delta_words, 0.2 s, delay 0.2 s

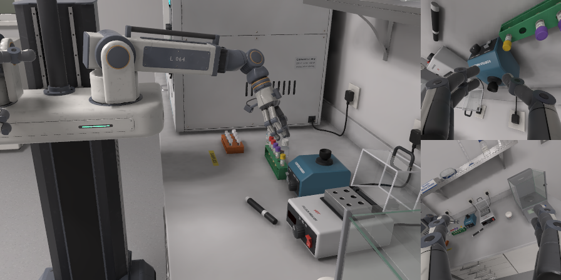R -276 146 553, 97 18 17, 9 39 -92, 126, tips 0 -75 146, 12 74 147, -12 74 147. L 223 455 1159, 39 80 -45, 51 22 83, 34, tips 0 26 146, 12 -25 147, -12 -25 147. Camera 612, 0 38 92, 100 0 0

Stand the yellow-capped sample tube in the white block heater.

R right 0 L left 6 down 40 away 22 tipaway 11 cw 11 tipright 5 close 1t500500500i500500500m500500500
